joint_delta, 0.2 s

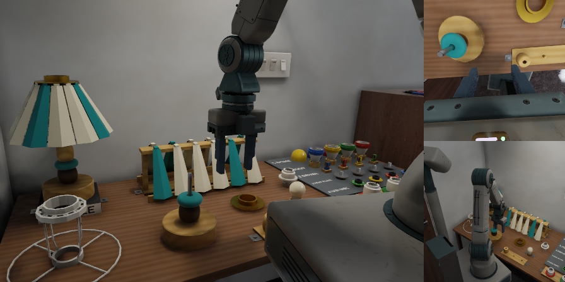R joints -45 21 -10 132 8 28 15, 354 215 946, 0 1 -100, 23 -97 -1, 56. Torso joints 568. Base. Camera -206 389 1157, 94 -21 -26, -21 -98 2

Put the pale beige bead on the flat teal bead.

R573512514564513425424500 B500500500
